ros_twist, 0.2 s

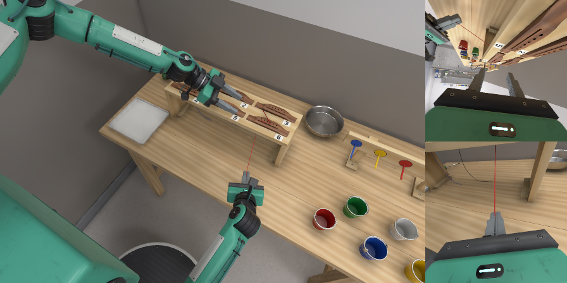R 556 -163 54, 82 35 -45, 40 -92 2, 0. L 681 -44 241, 23 -80 -55, 97 25 4, 50. Camera 183 -281 871, 45 30 -84, 52 -86 -3

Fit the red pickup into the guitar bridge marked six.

right_twist: {linear: {x: -0.114, y: -0.028, z: -0.017}, angular: {x: -0.10, y: 0.41, z: 0.24}}
right_gripper: {position: 0.004}
left_twist: {linear: {x: -0.002, y: 0.002, z: 0.001}, angular: {x: 0.00, y: 0.00, z: 0.00}}
left_gripper: {position: 0.050}
